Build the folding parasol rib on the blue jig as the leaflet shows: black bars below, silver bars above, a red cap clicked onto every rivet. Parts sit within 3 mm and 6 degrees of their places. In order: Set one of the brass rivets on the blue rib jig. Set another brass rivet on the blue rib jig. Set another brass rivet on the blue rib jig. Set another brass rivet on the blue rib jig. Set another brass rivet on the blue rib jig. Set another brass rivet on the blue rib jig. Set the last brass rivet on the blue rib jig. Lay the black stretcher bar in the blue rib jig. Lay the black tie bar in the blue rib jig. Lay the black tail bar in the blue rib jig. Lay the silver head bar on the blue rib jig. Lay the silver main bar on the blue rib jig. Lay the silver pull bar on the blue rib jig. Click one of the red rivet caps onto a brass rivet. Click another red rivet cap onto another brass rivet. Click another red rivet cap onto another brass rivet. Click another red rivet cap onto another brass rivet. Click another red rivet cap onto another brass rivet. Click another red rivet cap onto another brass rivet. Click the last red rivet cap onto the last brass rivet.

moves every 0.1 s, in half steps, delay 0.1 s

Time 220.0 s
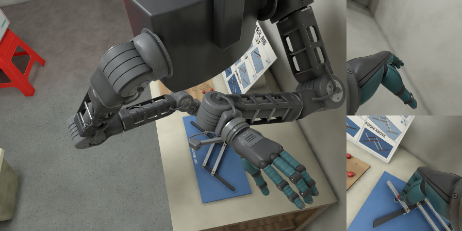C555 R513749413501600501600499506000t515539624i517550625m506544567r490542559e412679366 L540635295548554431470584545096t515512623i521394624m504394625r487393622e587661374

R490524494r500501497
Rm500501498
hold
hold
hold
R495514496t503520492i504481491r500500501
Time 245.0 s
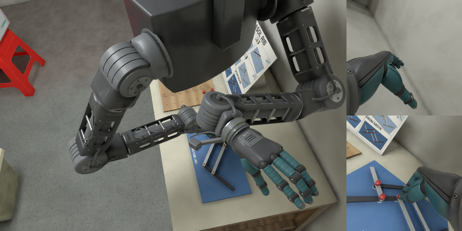C555 R518748394500600500596500527000t514541625i517550625m506544567r490542559e417680346 L540635295548554431470584545096t515512623i521394624m504394625r487393622e587661374

R496468533500496500500t501491500i498513501m500500506r500499505
R494472563500492500500t501487500i498516500m500500506r500499505
R491478587500488500500r500499504
R490486602500484500500r500500502
R489492606500480500500e521520547
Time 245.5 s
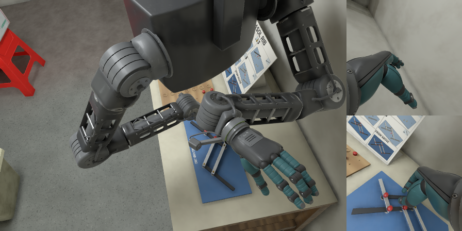C555 R517741407500600500595500533009t515530625i515564625m506544574r490540565e417681353 L540635295548554431470584545096t515512623i521394624m504394625r487393622e587661374

R487496607500476500500
R487500607500474500500
R486502609500474500500
R489504609500476500500
R489508606500478500500
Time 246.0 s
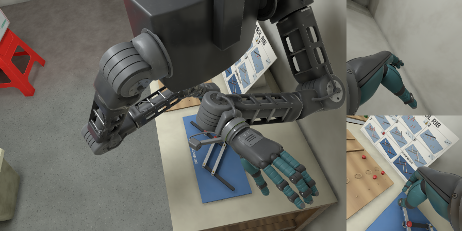C555 R513740436500600500585500552013t515527625i515566625m506544574r490540566e423686366 L540635295548554431470584545096t515512623i521394624m504394625r487393622e587661374

R489514596500484500500
R491522579502488501500
R495528556502492501500e523506525
R498532527e519506508
R498532509
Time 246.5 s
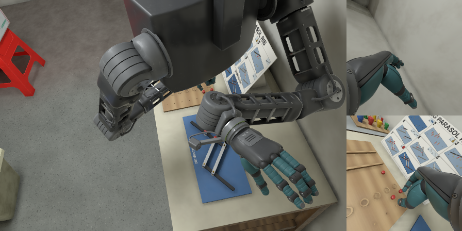C555 R510745459499600499577501564013t515527625i515566625m506544574r490540566e430688379 L540635295548554431470584545096t515512623i521394624m504394625r487393622e587661374

R499526502
R500520500
R501514498
R501510498
hold
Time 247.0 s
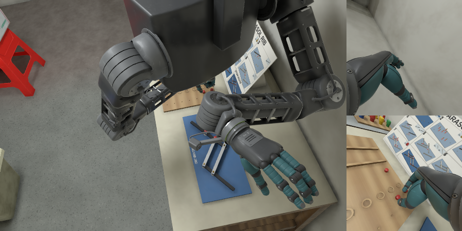C555 R510751460499600500577501564013t515527625i515566625m506544574r490540566e432689379 L540635295548554431470584545096t515512623i521394624m504394625r487393622e587661374

hold
hold
R496504502
R495512506
R495516506
R499518502
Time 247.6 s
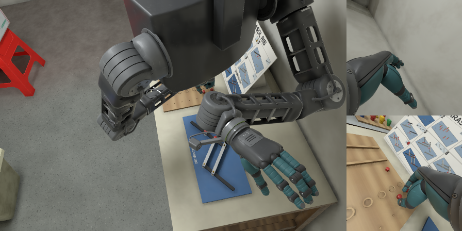C555 R509753461499600500577501564013t515527625i515566625m506544574r490540566e432689379 L540635295548554431470584545096t515512623i521394624m504394625r487393622e587661374

R500516500
R501510498
R500504500
hold
Rt500506500i500496500
hold
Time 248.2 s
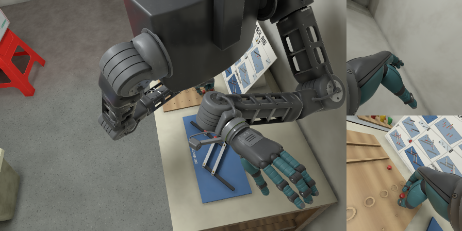C555 R509756461499600500577501564013t515527625i515566625m506544574r490540566e433689380 L540635295548554431470584545096t515512623i521394624m504394625r487393622e587661374

Rt500506500i500495500
Rt499505500i500495500
Rt500505500i501495500
Rt500506500i501494500
Rt500502499i500497499
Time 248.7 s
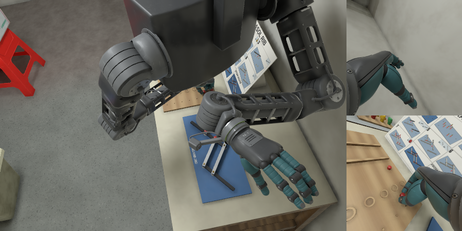C555 R509756461499600500577501564003t515534625i515561626m506544574r490540566e433689380 L540635295548554431470584545096t515512623i521394624m504394625r487393622e587661374

Rt501506498i501494498m500500498r500500498
Rt501507497i501494497m500500497r500500497
R498492499i501493498
R498480499t500507498m500500497r500500497
R502468501t500506499i501494499m500500497r500500497
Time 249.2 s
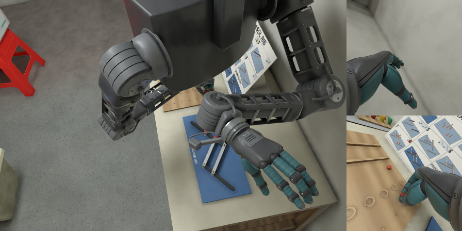C555 R509755461499600500577501564001t515535624i516560625m506544572r490540563e432689379 L540635295548554431470584545096t515512623i521394624m504394625r487393622e587661374

R502464501t500505499m500500497
R500470500r500501498
R498478499
R500488500r500501500
hold
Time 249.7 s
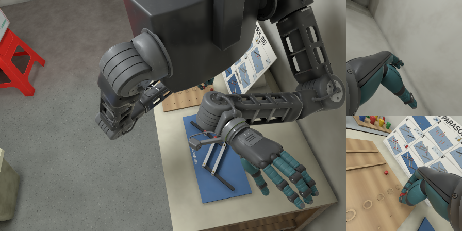C555 R509747461499600500577501564002t515535625i516559626m507544569r490541560e431688380 L540635295548554431470584545096t515512623i521394624m504394625r487393622e587661374

hold
hold
R502484494
R506468484500502500500
R512464458500504500500
R520470430500508500500
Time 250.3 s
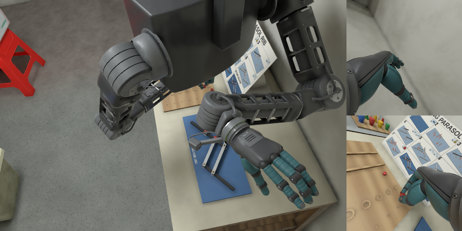C555 R510744460499600500577501564002t515535625i516559626m507544569r490542560e430688379 L540635295548554431470584545096t515512623i521394624m504394625r487393622e587661374

R527480407498512499500e490502447
R532488398498516499500
R533492394501518498500
R531496395501522498500
R531500395498524499500
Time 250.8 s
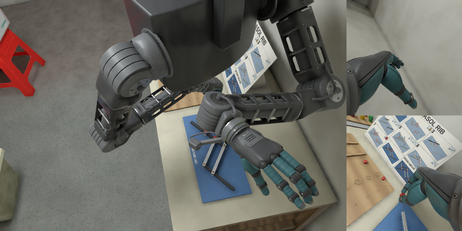C555 R517738436500600500584500554002t515535625i516559626m507544568r490542560e427688366 L540635295548554431470584545096t515512623i521394624m504394625r487393622e587661374

R533502397498524499500t501506498i500495498
R531506395498522499500
R530510397498520499500
R526514411498518499500
R521518429500514500500e504498467
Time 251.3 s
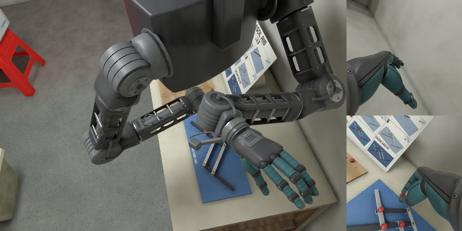C555 R526739407501600499594499535002t515535624i516560625m507544569r490542560e424686355 L540635295548554431470584545096t515512623i521394624m504394625r487393622e587661374

R516522450500510500500e506500474
R510524467498506499500
R503524487
R500522497
R503516500
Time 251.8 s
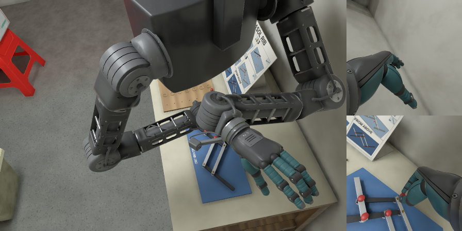C555 R530745395502600499596499527002t515535624i516560625m507544569r490542560e425685350 L540635295548554431470584545096t515512623i521394624m504394625r487393622e587661374

R500512500
R500506500
hold
hold
R500504500502500501500
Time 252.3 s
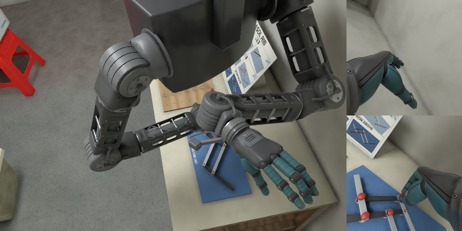C555 R530748395502600499596498527002t515535624i516560625m507544569r490542560e425686350 L540635295548554431470584545096t515512623i521394624m504394625r487393622e587661374

R500508500
R500510500
R500510500
R500510500
R500506500
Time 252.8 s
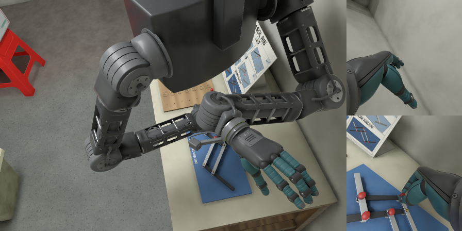C555 R530750395501600499596499527002t515535624i516560625m507544569r490542560e426686350 L540635295548554431470584545096t515512623i521394624m504394625r487393622e587661374

R500504500
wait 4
Rt501503499i501497499
Rt500501500i500499500
Rt500498500i500502500
Rt500497500i499503500
Rt500497500
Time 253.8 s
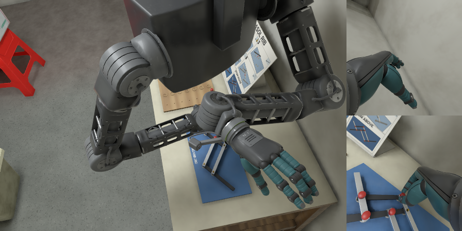C555 R530751395501600500596499527003t515534625i516560626m507544569r490542560e426686350 L540635295548554431470584545096t515512623i521394624m504394625r487393622e587661374

hold
Rm500500502r500499503
Rt500499500r500499504
R500496500m500500502r500499504
R500488500m500500502r500500503
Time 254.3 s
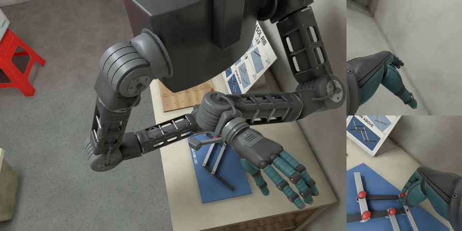C555 R530751395501600500596499527007t515531625i515563626m507544570r490541563e426686350 L540635295548554431470584545096t515512623i521394624m504394625r487393622e587661374

R500482500t500506500i501494500m500500504r500500502
R500482500502500501500
R500488500502500504500i501494500
Rt500505500i501494500
Rt500505500i501494500
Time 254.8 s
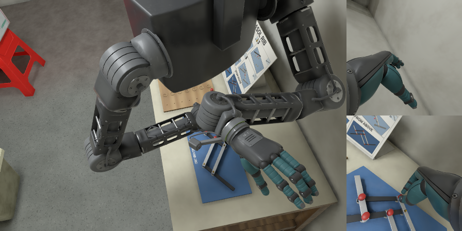C555 R530747395500600500596500527000t515536625i516557626m507544574r490541566e426686350 L540635295548554431470584545096t515512623i521394624m504394625r487393622e587661374

Rt500505500i501494500
Rt500503499i500496499
Rt500507497i501491497m500500498r500500499
Rt500505498i500494498m500500497r500500497
Ri501494498m500500497
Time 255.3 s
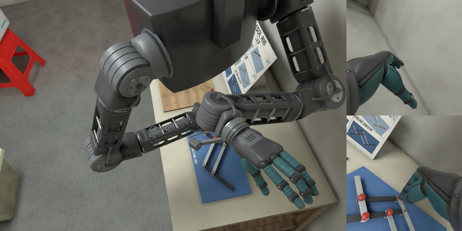C555 R530747395500600500596500527000t515541624i517552626m507544573r490541565e426686350 L540635295548554431470584545096t515512623i521394624m504394625r487393622e587661374

R504502498m500500497r500500497
R506506500m500500497r500501497
R504506498i501496499
R500506500
R498510499
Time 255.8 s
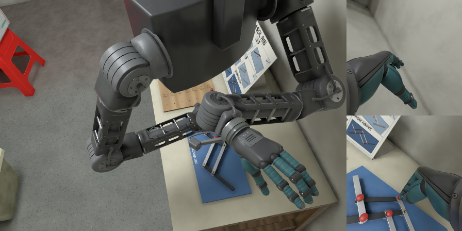C555 R531748395500600500596500527000t515540624i517552626m507544569r490542561e427686350 L540635295548554431470584545096t515512623i521394624m504394625r487393622e587661374

R496512499t501506498i501494498
R494516498t501510496i501490496m500500499r500500499
R493520496t502512496i502487495m500500497r500501498
R493522496i502488495r500501497
R491524498m500500497
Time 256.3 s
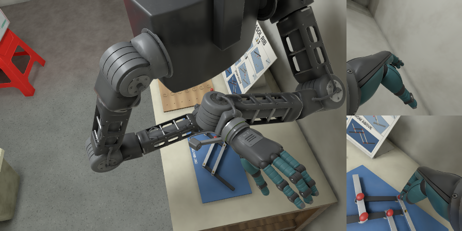C555 R531749395501600501596499527000t515541624i517552626m507544567r490542559e427686350 L540635295548554431470584545096t515512623i521394624m504394625r487393622e587661374

R491524498i502487495m500500497r500501498
R490524497r500501498
hold
hold
hold
R494516498t502514495i503484494m500501500
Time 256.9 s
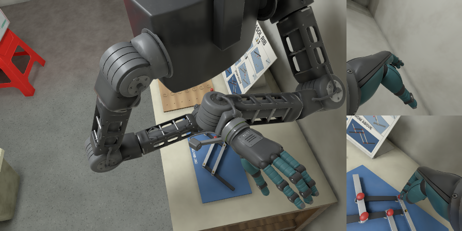C555 R530749395501600501596499527000t515542624i517552626m507544563r490544556e426686350 L540635295548554431470584545096t515512623i521394624m504394625r487393622e587661374

R498506499t503519492i504479490m500501501r500499501
R502498501t502520492i501478490m500500501
R503488503m500500501r500499502
R504474501t507510496i500487494m500499503r500499503
R500466516500498500500t507493500i499507500m500500506r500498506
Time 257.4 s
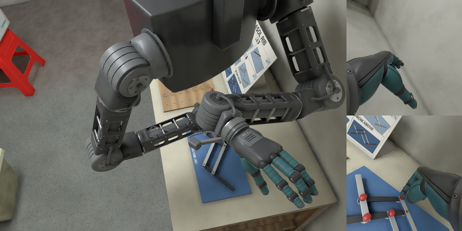C555 R530748396500600501596500527000t509546622i518547624m507545564r490543557e427686350 L540635295548554431470584545096t515512623i521394624m504394625r487393622e587662374

R493468552500494500500t506482502i498519502m499501507r500498507
R488474579500490500500t506483502m499500506r500499506
R485482598500486500500t504487502i498514501m500500502
R484490605500482500500i499506500m500500502
R483494609500478500500m500500501e522512542
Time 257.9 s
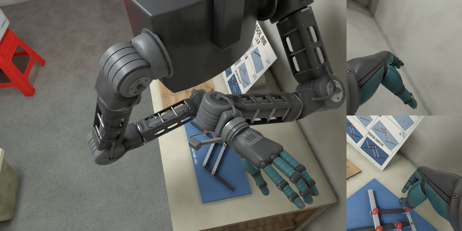C555 R528741410500600500594500534010t514529624i516563625m506544572r490540565e427688358 L540635295548554431470584545096t515512623i521394624m504394625r487393622e587661374

R483498612500474500500
R483500609500474500500m500499501
R483502609500474500500
R483506609500478500500
R486510606500482500500
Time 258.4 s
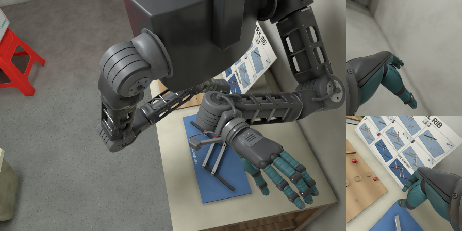C555 R523740440499600500584501554013t514527624i515566625m506544574r490540566e433690370 L540635295548554431470584545096t515512623i521394624m504394625r487393622e587661374

R486516593501486498500
R490524573501490498500
R492532543500494500500
R497534519
R499530504
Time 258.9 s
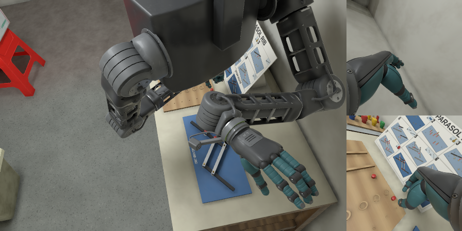C555 R520746462500600499577501564013t514527624i515566625m506544574r490540566e439691383 L540635295548554431470584545096t515512623i521394624m504394625r487393622e587661374

R500524500
R500516500
R501512498
hold
R500502500
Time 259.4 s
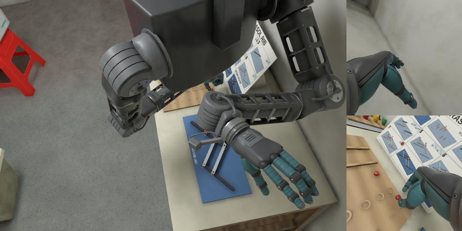C555 R520752463500600499577501564013t514527624i515566625m506544574r490540566e440691383 L540635295548554431470584545096t515512623i521394624m504394625r487393622e587661374

hold
hold
R499506502
R496512505
R496516505
R497518503
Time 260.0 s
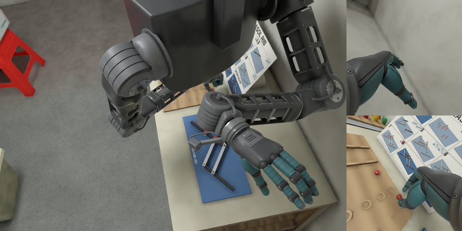C555 R519753463500600499577501564013t514527624i515566625m506544574r490540566e440691383 L540635295548554431470584545096t515512623i521394624m504394625r487393622e587661374

R500514500
R500510500e506504492
R500506500e506504492
Re503500497
Rt500501500
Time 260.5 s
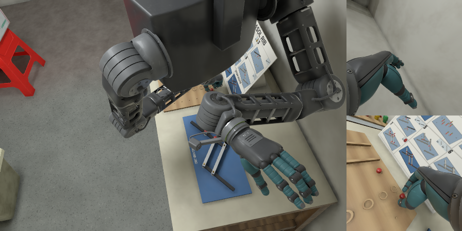C555 R519756464500600499577500564013t515527624i515566625m506544574r490540566e441691382 L540635295548554431470584545096t515512623i521394624m504394625r487393622e587662374

Rt500505500i500496500
hold
Ri500496500
Rt500505500i500496500
Rt500505500i500501500
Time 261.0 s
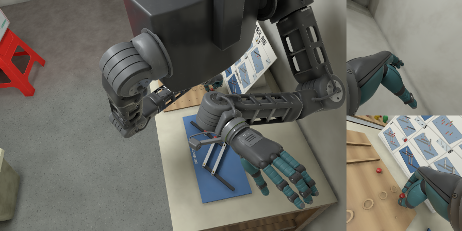C555 R519756463500600499577501564009t515529624i515562625m506544574r490540566e441691383 L540635295548554431470584545096t515512623i521394624m504394625r487393622e587661374

Rt500505500i500501500
Rt500506500
Rt500507499
Rt500507499
Rt500507499
